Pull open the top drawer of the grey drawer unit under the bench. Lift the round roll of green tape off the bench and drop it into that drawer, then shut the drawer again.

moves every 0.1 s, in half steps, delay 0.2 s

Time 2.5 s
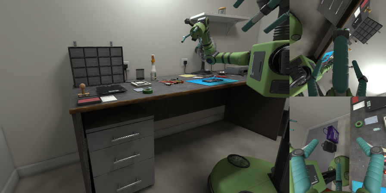C515 R576477482446555436425503566102e638504539 L568479346463564567408462486102e634495297

hold
L496502500
L483506501498502503500
L457516504493504507500
L424530509489506514500
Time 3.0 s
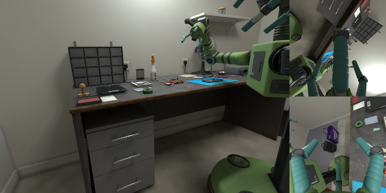C515 R576477482446555436425503566102e638504539 L568479346463564567409462486102e633495297

L389548515482510522500
L359570522473514528500
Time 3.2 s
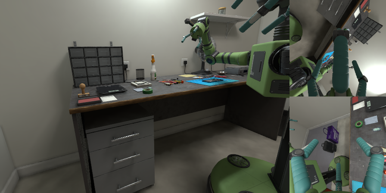C515 R576477482446555436425503566102e638504539 L564481346463565567409460488102e630495297

L334594531464520534500
L318618542456526541500
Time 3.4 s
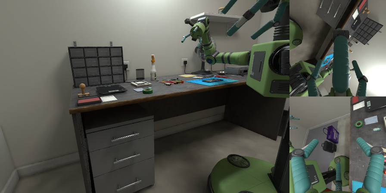C515 R576477482446555436425503566102e638504539 L556484347461566564411454492102e625496298

L309644557448534545500
L309668571439542552500
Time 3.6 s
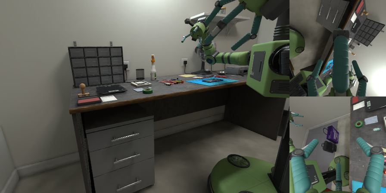C515 R576477482446555436425503566102e638504539 L546489349459567562414448499102e621496298

L317688588434552556500
L337702606428562559500
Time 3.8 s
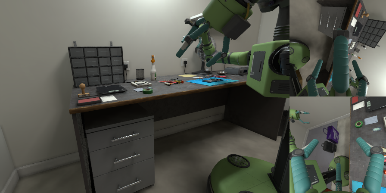C515 R576477482446555436425503566102e638504539 L527503354455571555424438518102e606500302

L361710623426572562500
L391712640425578564500
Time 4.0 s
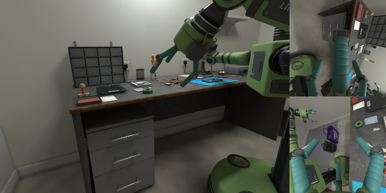C515 R576477482446555436425503566102e638504539 L513517360452573548437433539102e596505307

L422706652427584563500e416584585
L452692659433586562500
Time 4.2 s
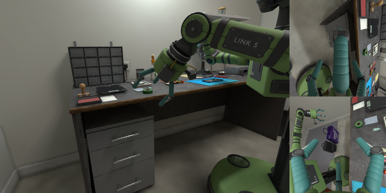C515 R576477482446555436425503566102e638504539 L504529367450574544452434557102e591508310

L482674661440584559500
L504652656447580554500
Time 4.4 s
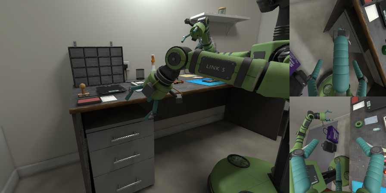C515 R576477482446555436425503566102e638504539 L495550381446574540484444582102e582518320

L520628642457572546500
L528602621466562540500
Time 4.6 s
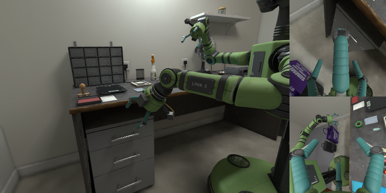C515 R576477482446555436425503566102e638504539 L494564394444572541512458590102e578524326

L528576595475548532500
L522550566485532521500
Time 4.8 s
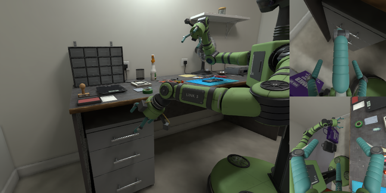C515 R576477482446555436425503566102e638504539 L495573405444571543534472590102e576529332

L514526537493518512500
hold
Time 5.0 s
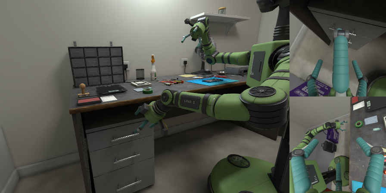C515 R576477482446555436425503566102e638504539 L497579412444569546547481586102e575532335

hold
hold
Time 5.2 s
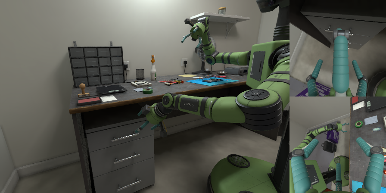C515 R576477482447555436425503566102e638504539 L498581415444568547552485584102e575533335

hold
L500502500
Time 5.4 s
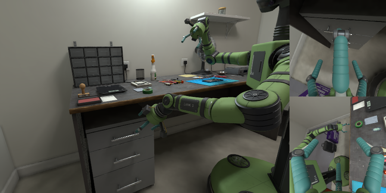C515 R576477482447555436425503566102e638504539 L498582416444568547552485584102e575533335

R500510500e500510500 L500510500e502514501
R500526500e500526500 L500526500e502530501
R500544500e502544501 L500544500e502546501
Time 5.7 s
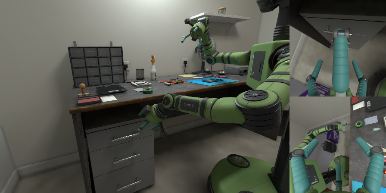C515 R576477482447555436425503566102e638504539 L498582416444568547552485584102e575533335

R499558502e503556502 L500558500e502556501
R500564500e503562502 L500564500e501560503
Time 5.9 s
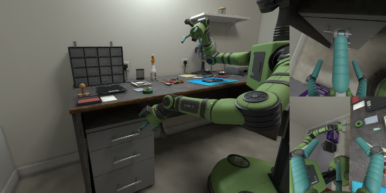C515 R576478482447555436425503566102e638505539 L498583416444568547552485584102e575535336

R500560500e502560501 L500560500e500558500
R500546500e497550498 L500548500e498552499
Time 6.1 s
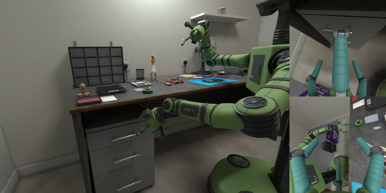C515 R576484482447555436425503566102e639512539 L498589416444568547552485584102e575541336

R500528500
hold
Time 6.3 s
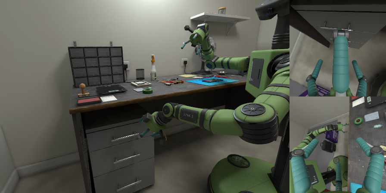C515 R576488482446555436425503566102e639514539 L498592416444568547552485584102e575543336

hold
hold
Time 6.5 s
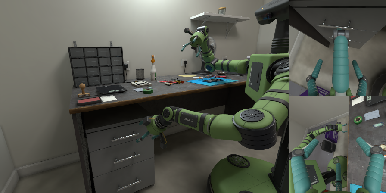C515 R576491482446555436425503566102e638518539 L498596416444568547552485584102e575547335

hold
L487510520500500500460
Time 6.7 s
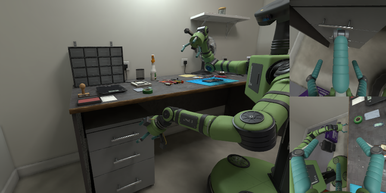C515 R576491482446555436425503566102e638518539 L498596416444568547552485584102e575548335

L473520542499500502460
L457532565499498502460
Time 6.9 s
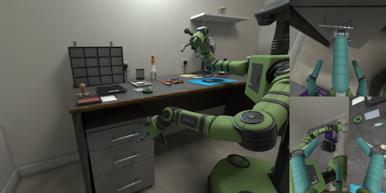C515 R576491482447555436425503566102e638518539 L498596416444568547552485584102e575548336

L447542578500496504460
L441548579500494504477
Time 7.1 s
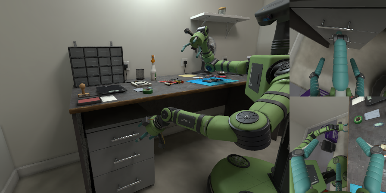C515 R576491482446555436425503566102e638518539 L496598419444568547553485584078e574549338

L443550575499496506500
L448548564
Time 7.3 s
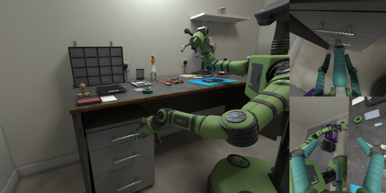C515 R576491482446555436425503566102e638518539 L492601425443567547552485584046e572551345

L453544553498498503500
L460538541
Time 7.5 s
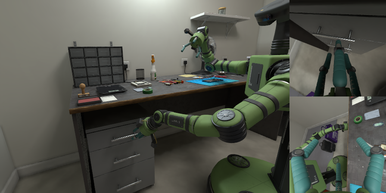C515 R576491482446555436425503566102e638518539 L486606432441567546551486585043e569554358

L465534533
L472530525
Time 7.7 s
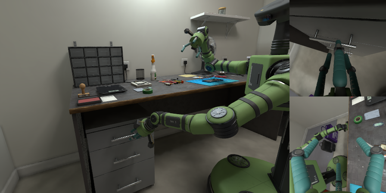C515 R576491482446555436425503566102e638518539 L483609436441567545551487585043e568554366

L476524520
L484516514
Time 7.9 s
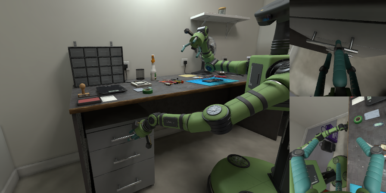C515 R576491482446555436425503566102e638518539 L480611438441567545551487585043e568554372

L490506508
L495500504
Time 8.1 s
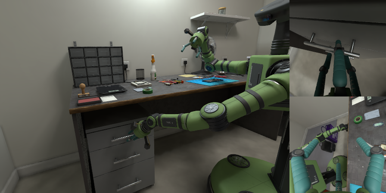C515 R576491482446555436425503566102e638518539 L479613440441567545551487585043e568554376

hold
hold
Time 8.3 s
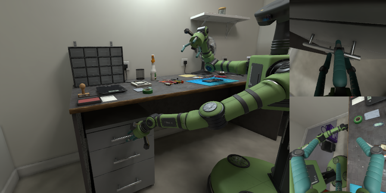C515 R576491482446555436425503566102e638518539 L478613440440566545550487585043e568554377

L500500500500500500460
L500500500500500500460
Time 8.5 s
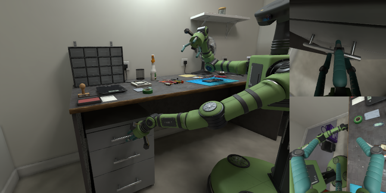C515 R576491482446555436425503566102e638518539 L478613440440566545550487585043e568554378

L500500500500500500461
hold
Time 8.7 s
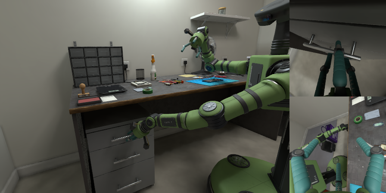C515 R576491482447555436425503566102e638518539 L478613440440566545551487585020e568554378

L502502497500500500500
L508502484
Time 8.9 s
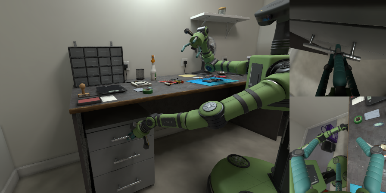C515 R576491482447555436425503566102e638518539 L478613440440566545550487585019e568554378

L515500465
L525500440
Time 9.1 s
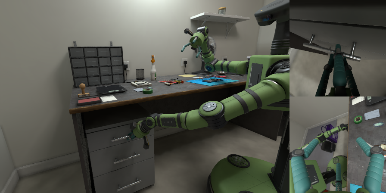C515 R576491482447555436425503566102e638518539 L478613440440566545550487585019e568554378

L537500415
L549500387
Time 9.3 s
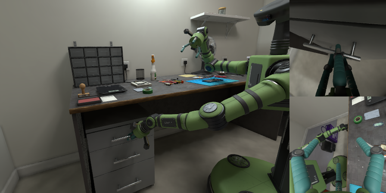C515 R575492483447555436425504566102e638518539 L479613439440566546550487585019e568555373

L555500374e529500353
L555500374e536490360
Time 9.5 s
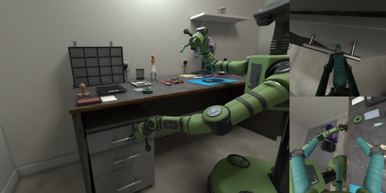C515 R575491482447555436425503566102e638518539 L482613433440566545550487585019e569556369

L557500371e543482364
L560500363e550474368
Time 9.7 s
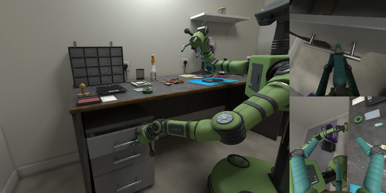C515 R576491482447555436425503566102e638518539 L486613423440566545550487586019e571557356

L562502359e555468374
L561502366e555458386
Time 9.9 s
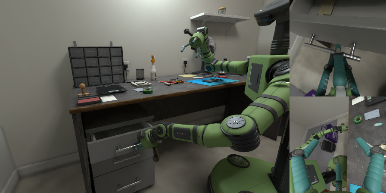C515 R575491482447555436425503566102e638518539 L490613413440566545550487586019e574556346

L556502372
L549502387
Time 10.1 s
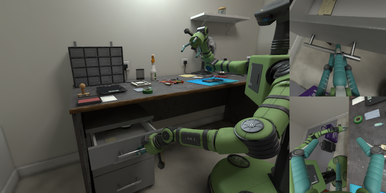C515 R576491482447555436425503566102e638518539 L495613403440566545550487585019e578553336

L543502404
L529502435
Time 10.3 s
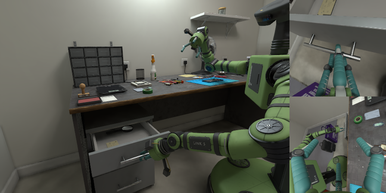C515 R576491482447555436425503566102e638518539 L500613391440566546550487585019e584548324

L516502463
hold
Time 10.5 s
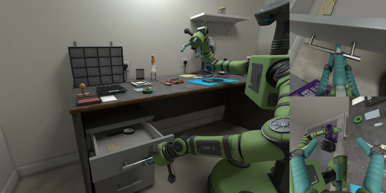C515 R576491482447555436425503566102e638518539 L503613386440566546550487585019e586547322

hold
hold
